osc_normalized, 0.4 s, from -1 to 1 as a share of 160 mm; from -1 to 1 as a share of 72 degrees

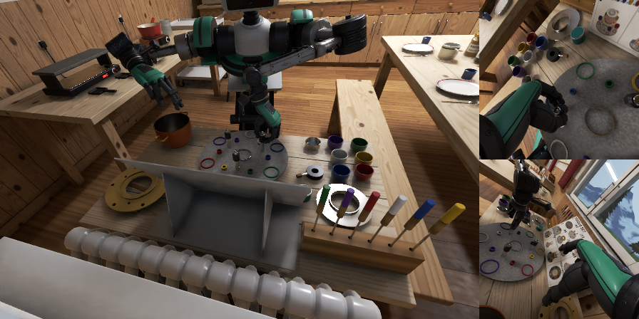R 545 -250 944, 14 21 -97, 55 79 25, 96, tips 15 -12 123, 23 106 124, 6 106 125, -10 40 67, -21 39 60. L 506 50 782, -9 -30 -95, -30 -90 31, 19, tips 15 -30 124, 23 -65 125, 6 -64 125, -10 -40 64, -21 -40 58. Base. Camera 1156 61 1261, -73 -12 -67, -9 99 -7

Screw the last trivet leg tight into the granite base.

[0.000, 0.000, 0.000, 0.000, 0.000, 0.000, -1.00, 0.000, 0.000, 0.000, 0.000, 0.000, 0.000, 0.000, 0.000, 0.000, 0.000, 0.000, 0.000, 0.000, 0.000, 0.000, 0.001, -0.006, 0.002, -0.002, 0.005, -0.381, 0.92, -0.004, 0.017, 0.013, -0.001, 0.003, 0.002, 0.001, 0.005, 0.003, 0.001, 0.000, -0.021, -0.002, 0.002, -0.020, 0.000, 0.000, 0.000]
